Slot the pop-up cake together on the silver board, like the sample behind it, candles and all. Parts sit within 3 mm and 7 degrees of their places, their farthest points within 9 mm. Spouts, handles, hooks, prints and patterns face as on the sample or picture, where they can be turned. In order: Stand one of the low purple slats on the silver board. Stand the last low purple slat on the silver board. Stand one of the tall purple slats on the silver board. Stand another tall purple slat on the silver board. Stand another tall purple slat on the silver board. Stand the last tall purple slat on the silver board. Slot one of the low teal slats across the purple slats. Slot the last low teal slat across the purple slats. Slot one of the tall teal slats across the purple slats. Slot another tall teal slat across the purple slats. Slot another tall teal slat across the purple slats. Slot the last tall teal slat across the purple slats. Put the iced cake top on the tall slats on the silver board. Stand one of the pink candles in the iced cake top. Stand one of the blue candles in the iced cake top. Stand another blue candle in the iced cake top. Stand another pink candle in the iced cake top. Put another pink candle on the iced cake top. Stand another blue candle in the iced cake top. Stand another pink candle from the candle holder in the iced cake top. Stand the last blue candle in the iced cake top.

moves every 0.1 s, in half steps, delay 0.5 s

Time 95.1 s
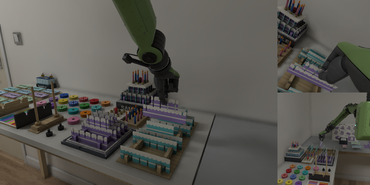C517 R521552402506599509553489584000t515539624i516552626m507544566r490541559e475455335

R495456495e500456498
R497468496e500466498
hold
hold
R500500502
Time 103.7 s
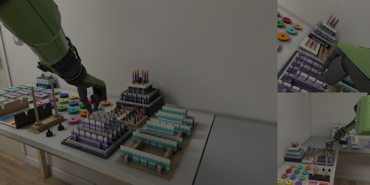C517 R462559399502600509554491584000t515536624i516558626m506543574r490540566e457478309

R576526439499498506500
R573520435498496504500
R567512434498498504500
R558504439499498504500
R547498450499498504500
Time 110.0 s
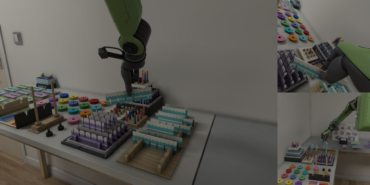C517 R490544404501599516484485598000t515539624i517553625m506544567r490541559e472449328

R437468522496462501500
R435470518496462501500
R434472514496462501500
R433474507494462503500
R433476502492464503500
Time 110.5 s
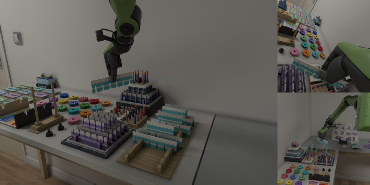C517 R475535414498599513452487587000t515539624i517553625m506544567r490541559e476437341

R442480499494468503500
R454484496494474503500
R474490497
R492496499500494502500
hold
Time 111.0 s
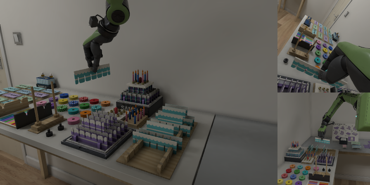C517 R458528417492600507426490566000t515539624i517553625m506544567r490541559e476426355

R500500498500500500500
hold
hold
hold
hold
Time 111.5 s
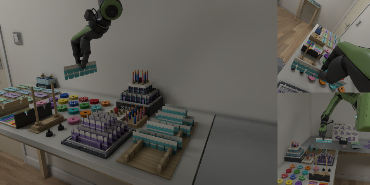C517 R449525416490599502416490554000t515539624i517553625m506544567r490541559e474421364

R500502500
R500510500e500512500
R500524500e500526500
R500538502e500538500
R500546502e500544500
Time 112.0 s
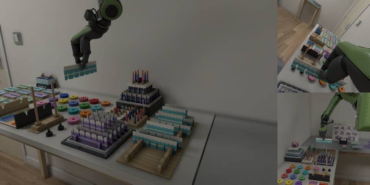C517 R449525416490600502416491554000t515539624i517553625m506544567r490541559e474421364

R500554502e500548500
R500556502e500550500
R500554502e500548500
R499550504e500546500
R499550504e500546500
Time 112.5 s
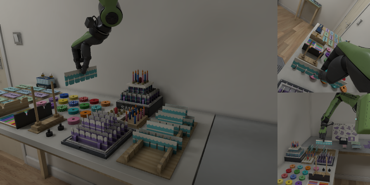C517 R449531416490600502416491554000t515539624i517553625m506544567r490541559e474425364

R499548504e500546500
R499550504e500546500
R499550504e500546500
R499550504e500546500
R499550504e500546500
